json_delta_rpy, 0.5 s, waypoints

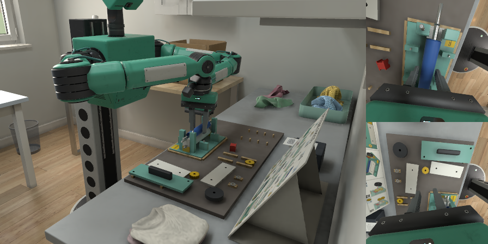R 582 -204 185, -1 0 -100, -97 -25 1, 32. L 482 -6 86, 0 1 -100, -100 0 0, 42. Base. Camera 998 -1008 546, -48 80 -36, 86 51 1

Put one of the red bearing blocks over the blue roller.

{"right": {"position": {"x": 10.7, "y": 59.5, "z": -18.4}, "rotation": {"roll": -0.1, "pitch": 0.1, "yaw": 0.8}, "grip": 0.37}, "left": {"position": {"x": -2.5, "y": 14.2, "z": 81.7}, "rotation": {"roll": 0.0, "pitch": 0.0, "yaw": 7.0}}, "base": {"forward": 0.0, "left": 0.1, "turn_left": 0.0}}
